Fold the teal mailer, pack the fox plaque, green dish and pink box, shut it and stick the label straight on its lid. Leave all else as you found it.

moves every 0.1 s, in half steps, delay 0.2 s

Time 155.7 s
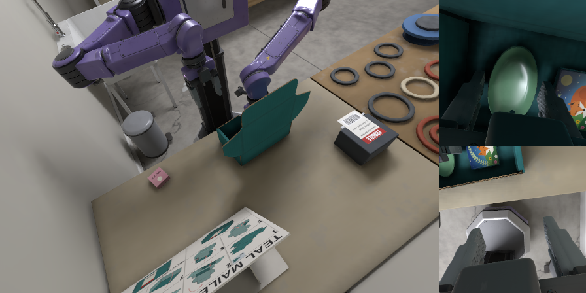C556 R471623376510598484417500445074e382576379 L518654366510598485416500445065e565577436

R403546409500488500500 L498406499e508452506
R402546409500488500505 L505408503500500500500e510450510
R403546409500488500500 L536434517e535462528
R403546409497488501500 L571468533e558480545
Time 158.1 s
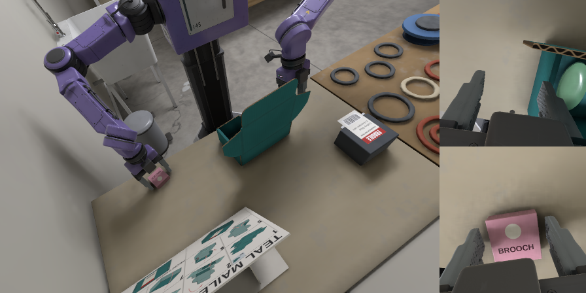C556 R424658324514598488434500425070e364582394 L545634379510598485416500445065e586566456

hold
R501500498500500500496
hold
R500500500500500500496
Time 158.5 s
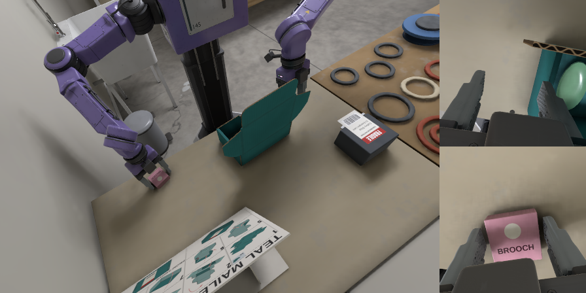C556 R423658324514598488434500425066e364582394 L545634379510598485416500445065e586566456

hold
R502498501500500500496
hold
R500498500500500500496
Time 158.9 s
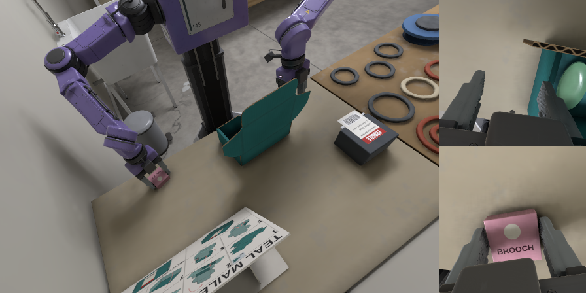C556 R423658324514598488434500425058e364582393 L545634379510598485416500445065e586566456

hold
R500500500500500500496
hold
R500496500
R500490500
